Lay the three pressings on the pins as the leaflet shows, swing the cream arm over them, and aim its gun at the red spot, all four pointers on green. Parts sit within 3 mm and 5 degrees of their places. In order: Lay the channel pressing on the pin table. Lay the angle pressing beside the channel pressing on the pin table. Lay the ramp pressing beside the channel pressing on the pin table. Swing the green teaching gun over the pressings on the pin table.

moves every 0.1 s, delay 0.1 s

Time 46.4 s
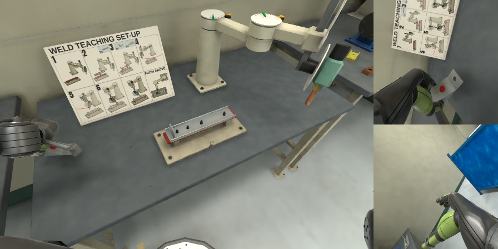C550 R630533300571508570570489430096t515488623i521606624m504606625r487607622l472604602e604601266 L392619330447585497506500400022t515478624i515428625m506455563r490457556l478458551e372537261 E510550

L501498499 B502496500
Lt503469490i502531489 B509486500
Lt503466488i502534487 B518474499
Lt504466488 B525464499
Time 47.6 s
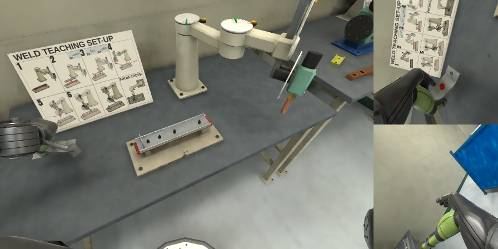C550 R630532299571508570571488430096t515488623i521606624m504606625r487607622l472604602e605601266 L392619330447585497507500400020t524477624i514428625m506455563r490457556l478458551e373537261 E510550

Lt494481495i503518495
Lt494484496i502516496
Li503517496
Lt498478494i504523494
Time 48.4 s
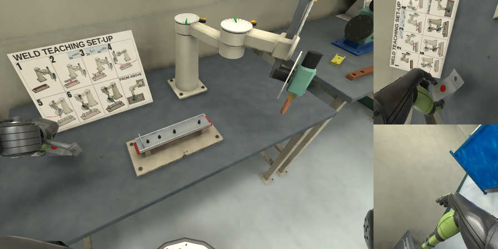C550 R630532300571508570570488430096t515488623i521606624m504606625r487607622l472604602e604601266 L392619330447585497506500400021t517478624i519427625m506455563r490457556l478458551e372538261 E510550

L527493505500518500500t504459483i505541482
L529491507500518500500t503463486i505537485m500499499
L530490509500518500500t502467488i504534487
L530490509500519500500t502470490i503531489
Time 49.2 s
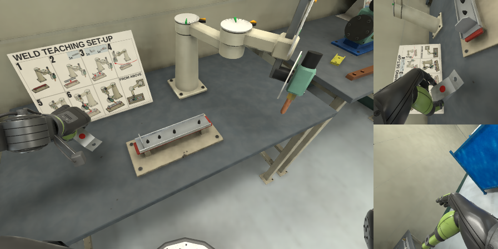C550 R630533300571509570570489430096t515488623i521606624m504606625r487607622l472604602e604601266 L417612339453585525453500412022t516478624i516428625m506454562r490457556l478458551e372541262 E510550

L530489509500518500500t504470490i502530490
L529490508500518500500t503471491
L528490507500518500500t505465487i498536485
L528490506500518499500t505466488i503534487
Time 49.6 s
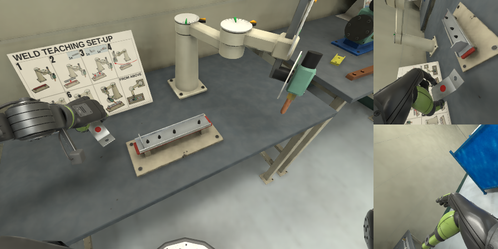C550 R630533300571509570570489430096t515488623i521606624m504606625r487607622l472604602e604601266 L431608343462585537430500429022t517478624i516427625m506454562r490457556l478458551e372551264 E510550

L527492505500518499500t502469490i504530490
L526493504501519500500t500474492i505526492
L526494503501519500500t498477494i504523494
L525495502500518500500t498479495i504521495
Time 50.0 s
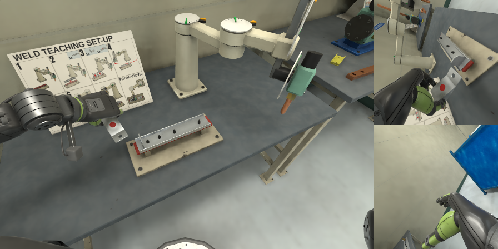C550 R630533300571509570570489430096t515488623i521606624m504606625r487607622l472604602e604601266 L443605346474585547413500451022t520478624i514428625m506454562r490457556l478458551e373562267 E510550

L525496501500518500500t498479494i503522494
L524496502500518500500t499477493i503523493
L524497502500518500500t499473492i503526492
L523497501500518500500t500468489i504532488
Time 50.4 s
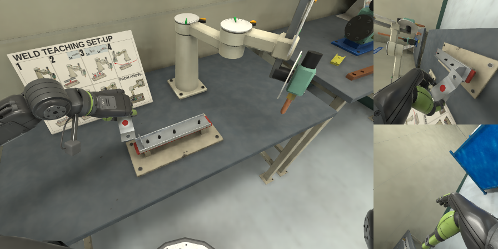C550 R630533300571509570570489430096t515488623i521606624m504606625r487607622l472604602e604601266 L454603347488585552403500477022t518478624i515428625m506454562r490457556l478458551e377570273 E510550

L523498501500518499500t501464487i505536486
L523498502500519499500i507535487
L523498502500519500500t501466488i506534488
L523498502501518500500t502467488i505533488
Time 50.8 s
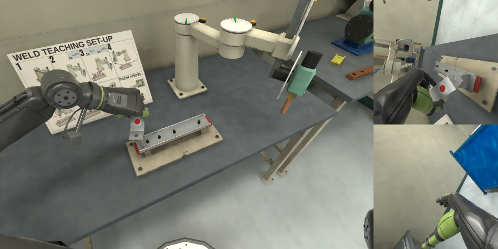C550 R630533300571509570570489430096t515488623i521606624m504606625r487607622l472604602e604601266 L465603349503585553400501505022t516478624i514428625m506454562r490457556l478458551e383577280 E510550

L523499502501518500500t501470490i505530490
L522499503500518500500t500472492i503528491
L523499504500518500500t503468489i499533487
L523500504500518500500t504468490i504532489
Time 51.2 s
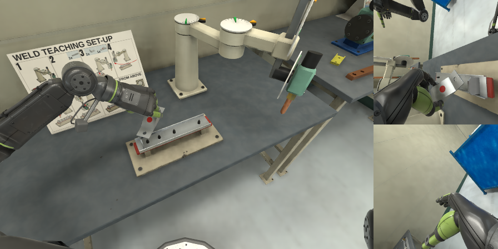C550 R630533300571509570570489430096t515488623i521606624m504606625r487607622l472604602e604601265 L475603350517585550405500532022t514478624i514428625m506454562r490457556l478458551e391583288 E510550

L522500504500518500500t503471491i505528491
L522500504500518500500t503475493i505525493
L523500505500518500500t501477494i504523494
L522501505500518500500t501478494i503522494
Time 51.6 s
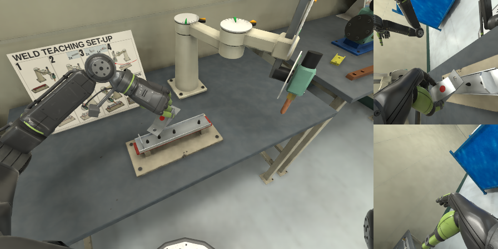C550 R630533300571509570570489430096t515488623i521606624m504606625r487607622l472604602e604601265 L486604352531585543418500558022t515478624i516428625m506454562r490457556l478458551e401586298 E510550

L522502505500518500500t501476493i502524493
L523503506500518500500t502474492i504526492
L522505506500518500500t502471491i505529490
L522507506501518500500t502469490i505531489
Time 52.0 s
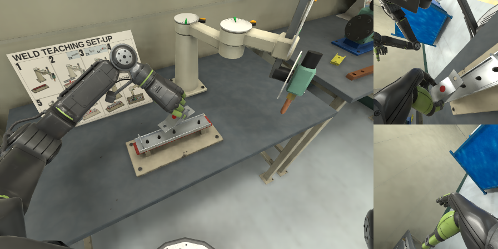C550 R630533299571509570570489430096t515488623i521606624m504606625r487607622l472604602e603601265 L497606355542585533438501578022t515478624i516428625m506454562r490457556l478458551e415586307 E510550

L519510505501515500500t503466488i503534487
L514512503500511500500t504462486i502537485
L507509501500506500500t506462485i502538484
hold
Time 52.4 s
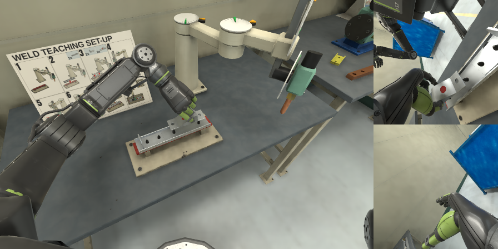C550 R630533299571509570570489430096t515488623i521606624m504606625r487607622l472604602e603601265 L504611356548585523455501589022t513478624i519428625m506454562r490457556l478458551e427585313 E510550

Lt506464486i502536485
Lt505466488i503533487
Lt504470490i503531489
Lt505468489i496533487
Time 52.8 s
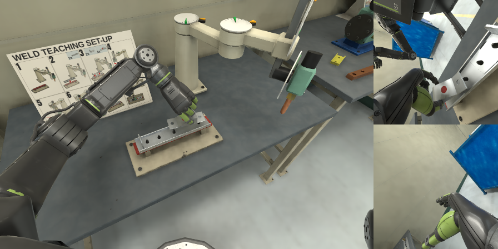C550 R630533299571509570570489430096t515488623i521606624m504606625r487607622l472604602e603601265 L504612357548585523456500590021t514477624i524428626m506454562r490457556l478458551e428585313 E510550

Lt512460483i488539481
L498499499t514459483
Lt511461485i503538484
L499498499t506465487i503535487
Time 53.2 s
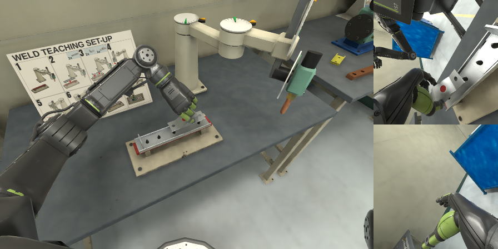C550 R630533299571509570570489430096t515488623i521606624m504606625r487607622l472604602e603601265 L504612357548585523455500590022t518478624i517428625m506454562r490457556l478458551e428585313 E510550

Lt501468489i503531489
Lt496473492i504526492
L500500499501502501500t495479495i503520495
L500503499504506502500t495481496i503518496
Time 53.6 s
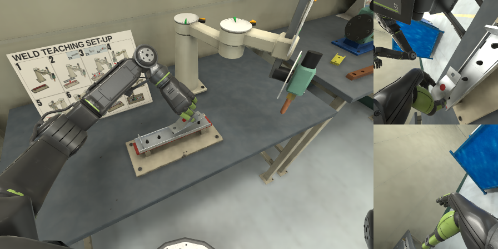C550 R630533299571509570570489430096t515488623i521606624m504606625r487607622l472604602e603601265 L504612357548585523456500590022t521478624i514428625m506454562r490457556l478458551e428585313 E510550

L500505500506509503500t497483496i503517496
L501505500506510504500i503516496
L501506499506509503500t499479495i503519495
L500507499t500474492i504525492
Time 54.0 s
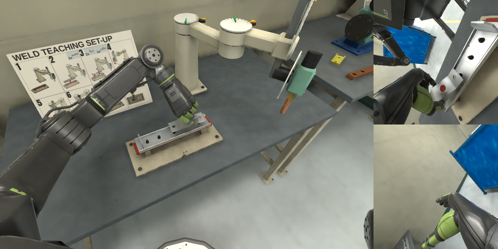C550 R630533299571509570570489430096t515488623i521606624m504606625r487607622l472604602e603601265 L505614357547585524468491594023t518479625i515428625m506454562r490457556l478458551e430584314 E510550

L499508499t501468489i505531489
L499508499t501467489i505532489
L499509499t501465487i504534487
L499511499t501463486i503537485
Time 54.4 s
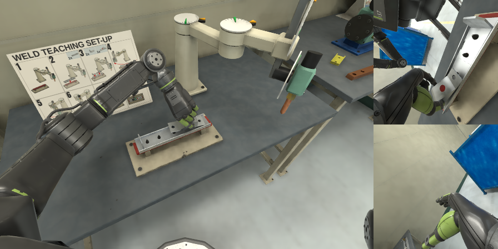C550 R630533299571509570570489430096t515488623i521606624m504606625r487607622l472604602e603601265 L505618357547584525470489595022t517478624i518428625m506454562r490457556l478458551e431585314 E510550

L499513498
L499508497499501501500t503462486i502535486
Lt503463487i503533487
Lt503465488i503530489
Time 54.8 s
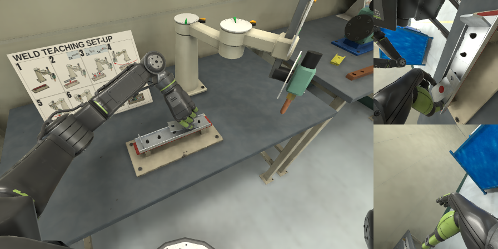C550 R630533300571509570570489430096t515488623i521606624m504606625r487607622l472604602e603601266 L505619358547585525470489595023t515480624i516430625m506454562r490457556l478458551e431586314 E510550

Lt504468490i504527491
L500505498t504472492i504524493
L500503498t504473493i504522494
L500501498499500499500t503474493
L499499497499497496500
L499497496499494494500
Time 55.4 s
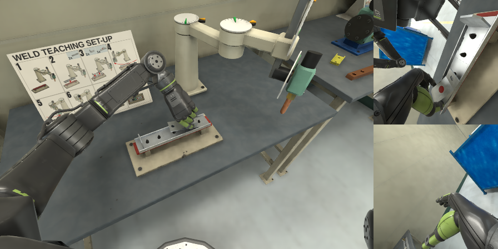C550 R630533300571509570570489430096t515488623i521606624m504606625r487607622l472604602e603601265 L504619358547585525470489595023t515480624i515429625m506454562r490457556l478458551e431586314 E510550

L498496495498493492500t502471492i503524492
L497495496498494491500t502471491i503526491
L498495497499495493500t501470491i503527491
L499496498499496495500t501470491
